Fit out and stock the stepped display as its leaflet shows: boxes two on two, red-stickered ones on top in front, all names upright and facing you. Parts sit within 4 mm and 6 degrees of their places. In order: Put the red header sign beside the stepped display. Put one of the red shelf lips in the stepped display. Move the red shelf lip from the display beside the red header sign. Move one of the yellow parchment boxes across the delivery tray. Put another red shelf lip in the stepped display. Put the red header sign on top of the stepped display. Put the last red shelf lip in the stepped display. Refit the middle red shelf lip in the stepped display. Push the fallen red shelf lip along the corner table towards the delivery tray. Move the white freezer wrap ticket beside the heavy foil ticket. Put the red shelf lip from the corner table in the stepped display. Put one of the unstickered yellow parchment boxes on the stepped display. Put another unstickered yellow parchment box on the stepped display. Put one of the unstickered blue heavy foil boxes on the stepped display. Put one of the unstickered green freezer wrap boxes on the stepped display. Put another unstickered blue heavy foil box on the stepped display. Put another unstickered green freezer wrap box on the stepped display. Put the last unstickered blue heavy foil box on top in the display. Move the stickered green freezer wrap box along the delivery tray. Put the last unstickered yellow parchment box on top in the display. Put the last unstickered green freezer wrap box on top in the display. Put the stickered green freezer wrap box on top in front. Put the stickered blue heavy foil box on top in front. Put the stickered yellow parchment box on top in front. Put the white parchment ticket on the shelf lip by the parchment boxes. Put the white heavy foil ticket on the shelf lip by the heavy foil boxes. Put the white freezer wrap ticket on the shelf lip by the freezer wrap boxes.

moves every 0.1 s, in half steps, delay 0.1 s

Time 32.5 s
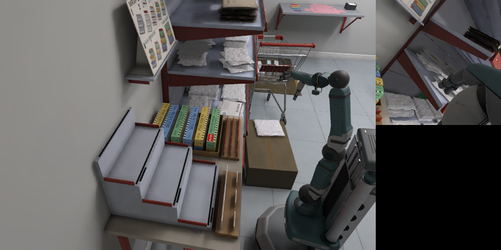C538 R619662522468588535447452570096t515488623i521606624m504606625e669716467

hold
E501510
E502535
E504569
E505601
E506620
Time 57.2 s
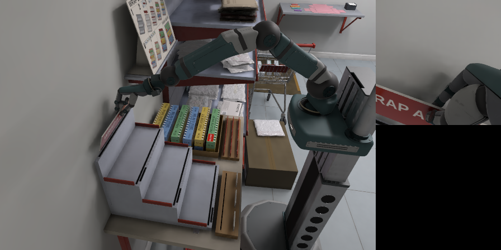C538 R434644449455583468411463528000t515540624i517554625m506545563e564579469

R494522501504498501500
R492526501504498501500
R492522499504498501500
R496516501
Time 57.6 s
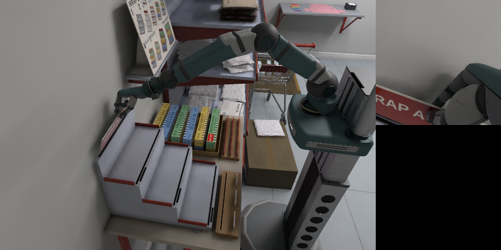C538 R432648449455584469411462526000t515540624i517554625m506545563e562582469

R500510500500500502500
R504504499
R506502499
R506498499
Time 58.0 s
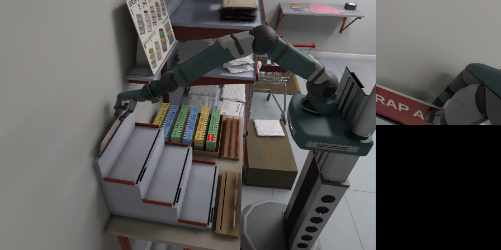C538 R432650449454584470411461525000t515540624i517554625m506545563e562582469

R506500499t502508498i501491497
hold
R498502500500500498500
R490500502501500494500
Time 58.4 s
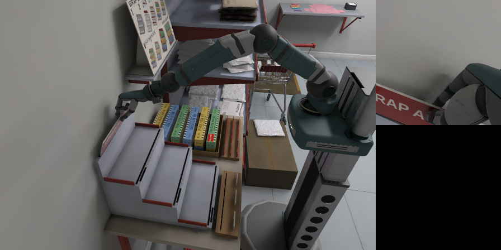C538 R433650448454584469411461525000t515540624i516554625m506545563e562582469

R484500503500500488500
R482498503499502484500
R484498503497502484500
R492498501498502488500
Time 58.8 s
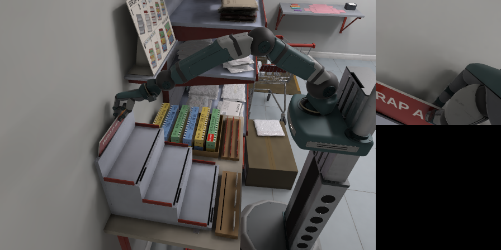C538 R430650449462587470409469526000t515540624i516554625m506545563e560586469

hold
hold
hold
R502490502
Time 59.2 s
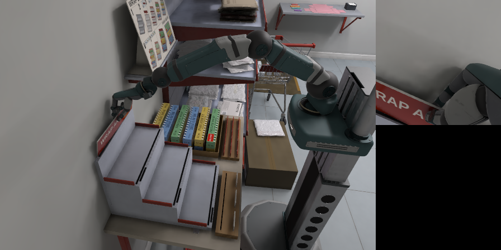C538 R430650449465589469408473527000t515540624i516554625m506545563e559586469

R504482499
R504482499
hold
hold
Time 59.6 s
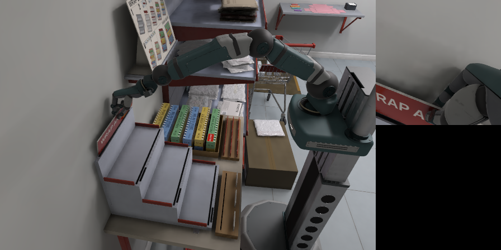C538 R430647449465588469408473527000t515540624i516554625m506545563e560585469

hold
R510506498504496513500
R517508495511492525500
R515508495508494521500
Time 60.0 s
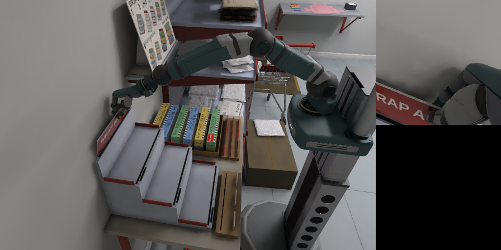C538 R431648449460587470409467525000t515540624i516554625m506545563e562583469

R508504499
R504504499
R506502499
R508500499
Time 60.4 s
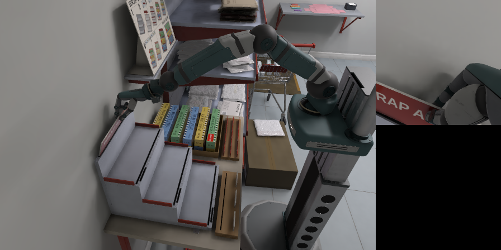C538 R433649448455585472411460522000t515540624i516554625m506545563e563581468

R506498499
R502500500
R496502501500500498500
R488502500501500494500
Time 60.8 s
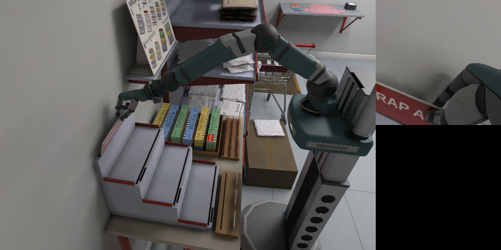C538 R434649448455585472411461522000t515540624i516554625m506545563e563581468

R482500503502500487500
R480498504499502484500
R484498503497504484500
R490498502498502490500
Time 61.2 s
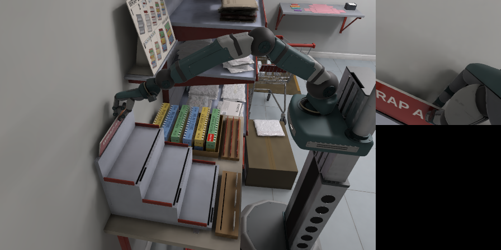C538 R430649448463589472408469523000t515540624i516554625m506545563e560586468

hold
hold
hold
R504490501
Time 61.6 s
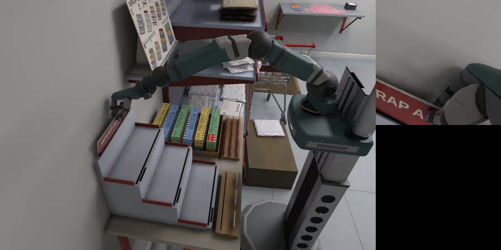C538 R430649448466589472407472524000t515540624i516554625m506545563e559587468

R506480499
R504482499
hold
hold
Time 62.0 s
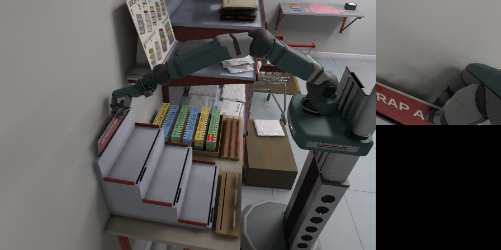C538 R430646448465589472407472524000t515540624i516554625m506545563e560585468

hold
R512508500503498514500
R522514498505496526500
R520512498504496520500
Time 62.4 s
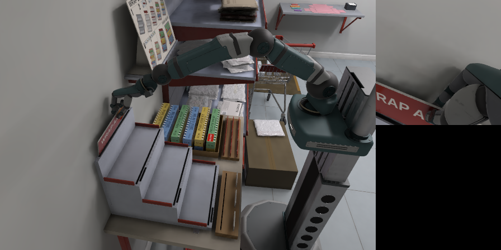C538 R431648448461588472409466522000t515540624i516554625m506545563e562582468

R508506501
R502504500
R504502499
R508500499
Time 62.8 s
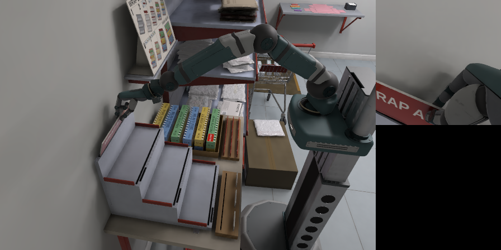C538 R433649448456585473411460521000t515540624i516554625m506545563e563581468

R508498499
R502502500
R496502501
R486502503501500494500
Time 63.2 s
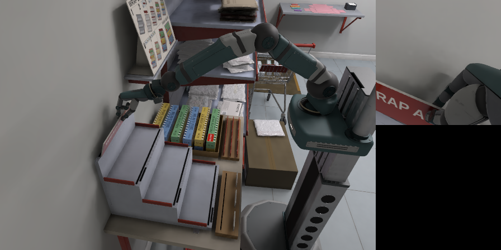C538 R434649448456585472411460521000t515540624i516554625m506545563e563581468

R480498504500502488500
R478498504499502484500
R482498503497502484500
R490498502498502490500
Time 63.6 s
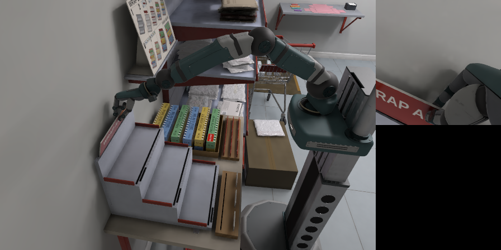C538 R430649448463589473408468522000t515540624i516554625m506545563e560586468

hold
hold
hold
R502490502
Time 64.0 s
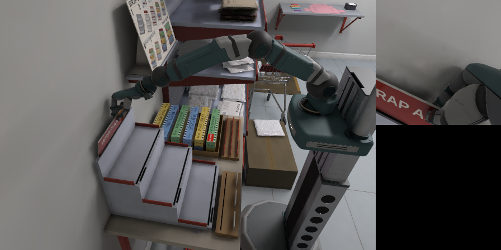C538 R430649448466590472407471523000t515540624i516554625m506545563e559586468

R504482499
R504484499
R504492499
hold
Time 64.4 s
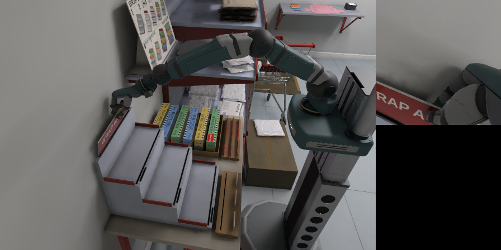C538 R430647448465590472407471523000t515540624i516554625m506545563e560585468

hold
R510506498503498514500
R520512496503496526500
R520510496502498520500
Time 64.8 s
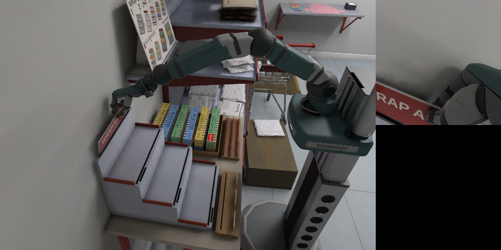C538 R431648448460588473409465521000t515540624i516554625m506545563e562582468

R508506499
R502504500
R504502499500500500500
R508498499
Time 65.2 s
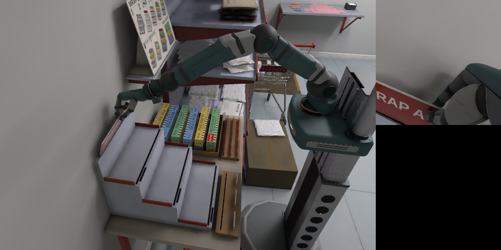C538 R433649448455585473411460521000t515540624i516554625m506545563e563581468

R508498499
hold
R496504501
R486502503501500494500
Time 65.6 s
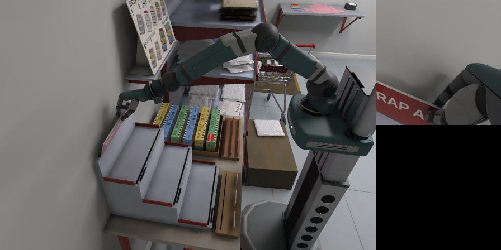C538 R434649448455585472411460521000t515540624i516554625m506545563e563581468

R480500504500502488500
R478496504499502484500
R482498503499502484500
R490498502498502490500
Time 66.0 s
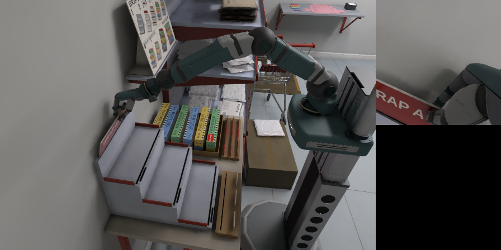C538 R430649448463589473408468521000t515540624i516554625m506545563e560586468

hold
R500498502
hold
hold
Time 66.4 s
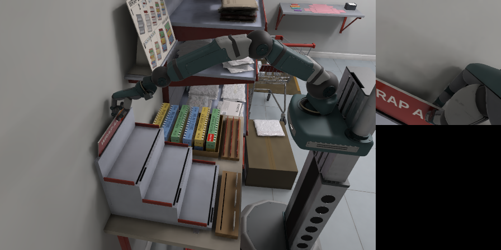C538 R430649448465590472407471522000t516540624i516554625m506545563e559586468

hold
R502488500
R504480499
R504484499
hold
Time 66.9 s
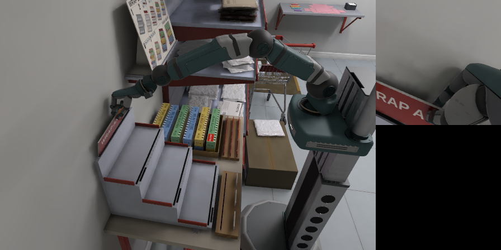C538 R430647448465589472407471522000t516540624i516554625m506545563e560585468

hold
R500500500
R502500500t501508497i502490496
R512508500502498512500
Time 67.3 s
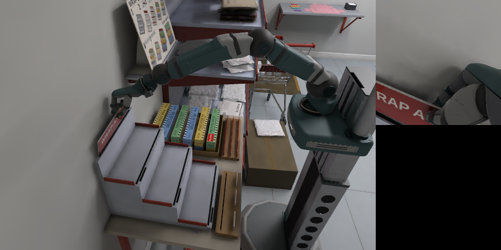C538 R430646448465590472407471522000t515540624i516554625m506545563e560585468

R520516500502496524500
R518514501502498520500
R508506501
R502502500
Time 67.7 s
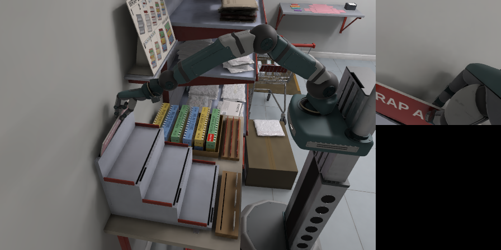C538 R433649448455585473411460521000t515540624i517554625m506545563e563581468

R504502499
R508500499
R508500499
hold
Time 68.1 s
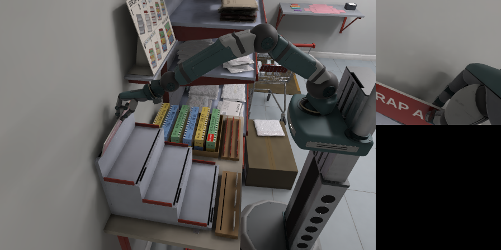C538 R434649448455585473411460520000t515540624i517554625m506545563e563580468

R496502499
R486500501501500494500
R480500504500500488500
R478498504499502484500
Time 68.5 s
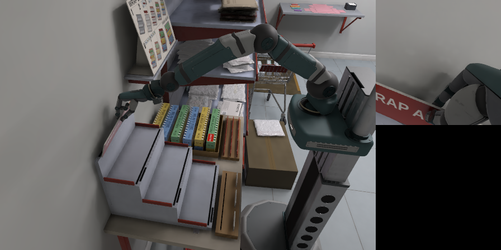C538 R432649448458587473410462520000t515540624i517554625m506545563e562583468

R482498503499502484500
R490498502498502490500
hold
R500498502
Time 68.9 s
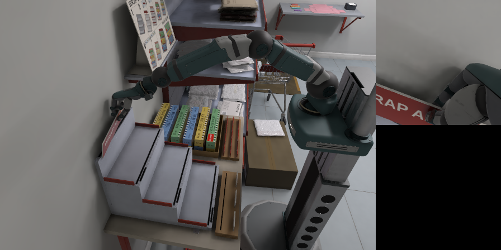C538 R430650448466590473407471522000t515540624i517554625m506545563e559586468

hold
hold
hold
R502492500
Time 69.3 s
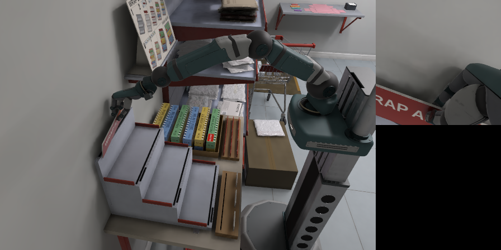C538 R430649448465590473407471522000t515540624i517554625m506545563e559586468

R502484500
R504480499
R506480499
R504488499
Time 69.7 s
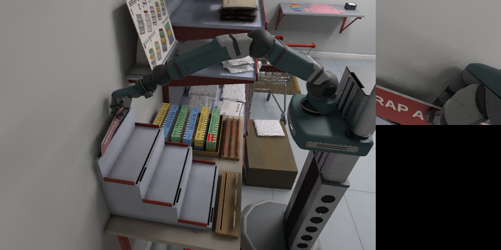C538 R430646448465590473407471522000t515540624i517554625m506545563e560584468

hold
R500500502
hold
hold
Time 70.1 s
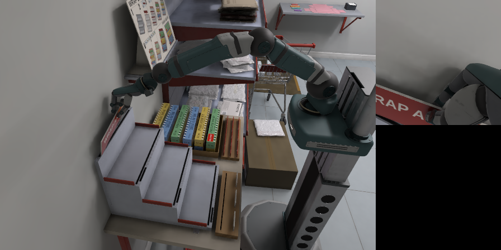C538 R430645448465590473407471522000t515540624i517554625m506545563e561584468

R501504508498502502500
R501512516495504507500
R499516518496506509500
R499516514495504507500
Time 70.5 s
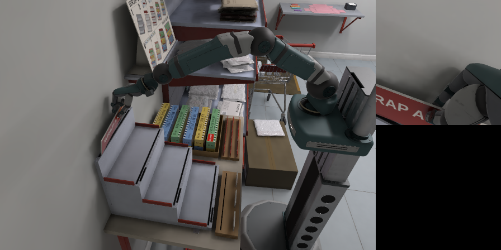C538 R430647450462588472408468525000t515540624i517554625m506545563e561584469

R499512506
R500508502
R502504500
R504504499
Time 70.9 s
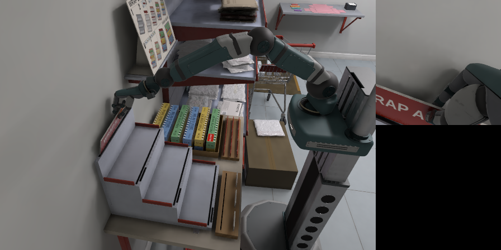C538 R430649451460587471409467526000t515540624i517554625m506545563e561584470

R506502497
R504502497
R504500497
hold
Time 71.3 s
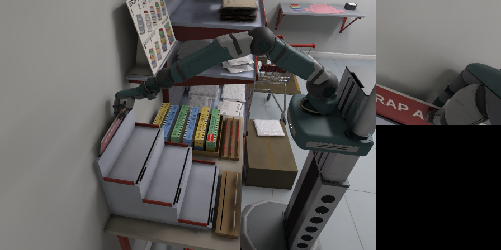C538 R431650451460587471409467526000t515540624i517554625m506545563e561584469

R495498497499500494500
R487496498500500490500
R489496498501500492500
hold
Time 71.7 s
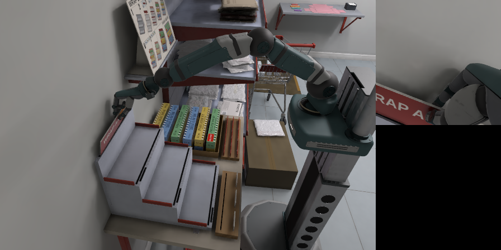C538 R430650450464589471408471526000t515540624i517554625m506545563e559586469

hold
hold
R497508505493504505500
R494516509488508510500
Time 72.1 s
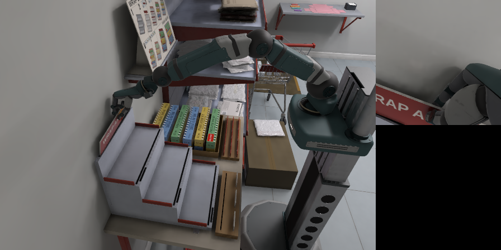C538 R430649450464588470408471527000t515540624i517554625m506545563e559586469

R489514506491506516500
R486508499495502519500
R486506490499498518500
R490506490499498516500t503508497
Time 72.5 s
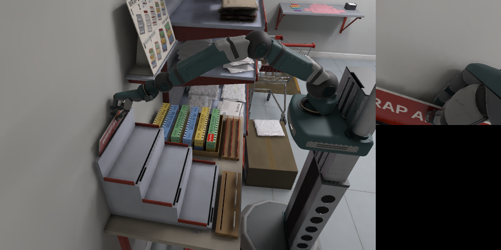C538 R427652450453582467413463531000t515540624i517554625m506545563e558588469

R495504497500500512500
R498506502502500510500
R497508507507498507500
R495510507511496506500
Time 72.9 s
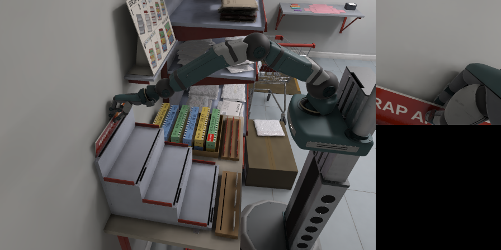C538 R426653450447578467416455530000t516540624i517554625m506545563e558589469

R495514507509498506500
R497518505503500506500
R496516503501500504500
R496510501
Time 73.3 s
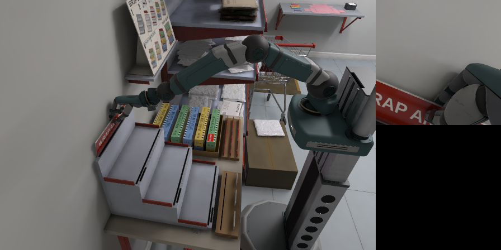C538 R425656451444577470417451526000t517540624i517554625m506545563e557591469

R498506500
R500502500
hold
hold
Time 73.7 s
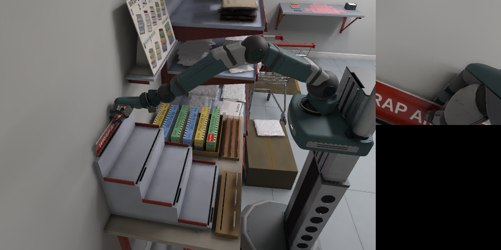C538 R425656451444577470417450526000t517540623i517554625m506545563e557591469

Rt500497500i500499500
Rt501498499i500499500
Rt502498499i500499500
Rt502498499
Rt502496500
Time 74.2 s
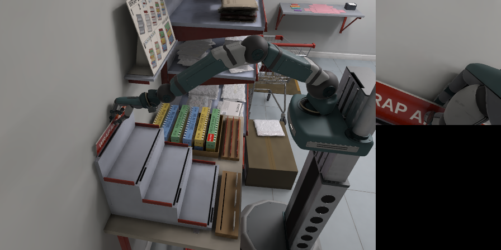C538 R425656451444577470417450526000t518538623i517554626m506545563e557591469

Rt499493501
Rt497492501
hold
hold
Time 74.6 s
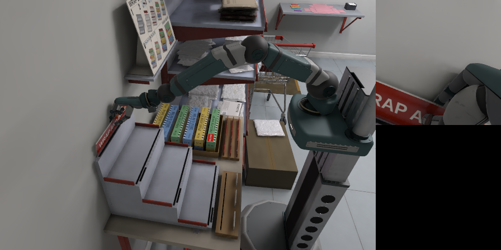C538 R425656451444577470417450526004t517530623i517554626m506545563e557591469

R504478499
R515460503
R544470520506500499500i500499500
R577502541512502498500
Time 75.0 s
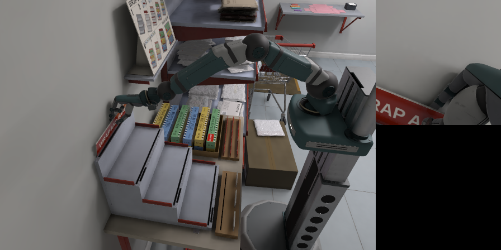C538 R427651451444577470417450526007t516528623i517555626m506545563e560585470

R586530558516502497500
R581546567518502497500t499499501
R576554572519504494500t499498501
R576556572519504494500
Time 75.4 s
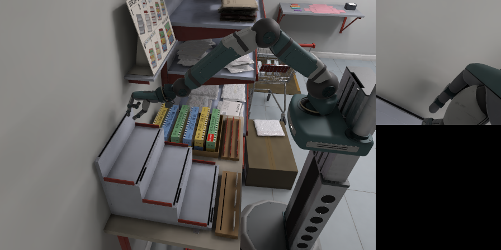C538 R444658464445581480417449522007t515528624i517554626m506545563e567576474

R576558572519504494500
R574558570519504492500
R572558572519504492500
R572558572519504491500
